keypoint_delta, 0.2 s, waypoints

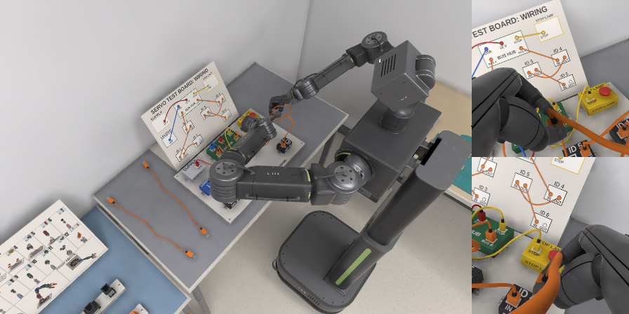R 143 1144 976, -28 90 -33, -77 -1 64, 3, tips 14 28 105, 13 48 106, 5 38 53, -9 36 47, -18 35 43. L 58 1061 841, 25 90 35, 77 3 -63, 2, tips 13 -29 104, 13 -49 105, 5 -38 52, -9 -36 47, -18 -35 43. Base. Camera 2067, -1 84 55, 100 2 0

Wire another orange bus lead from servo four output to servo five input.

R501531497492499504500499499t501514495i503485494m500500500r500500499l500500500 L503556507504498498511500492t501487496i502513495m500500500r500501500l500500500 B500500500
